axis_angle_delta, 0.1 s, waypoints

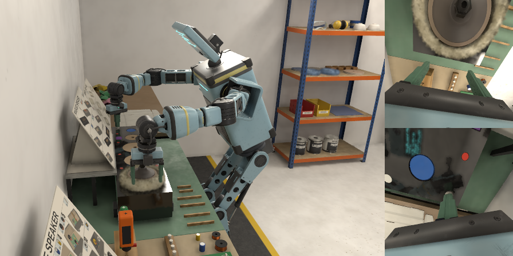R 611 -162 151, 0 0 -100, 87 50 0, 0. L 533 600 196, 1 2 -100, -100 0 -1, 90. Base. Camera 665 1783 835, -23 -91 -34, -97 23 3

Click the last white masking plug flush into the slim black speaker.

right position: 0.0 0.0 -1.6; rotation: -0.29 0.54 -0.79 0.7; gripper: 0.0
left position: 0.1 0.1 0.0; rotation: -0.70 0.51 -0.50 0.4
base: 0.0 -0.1 0.0
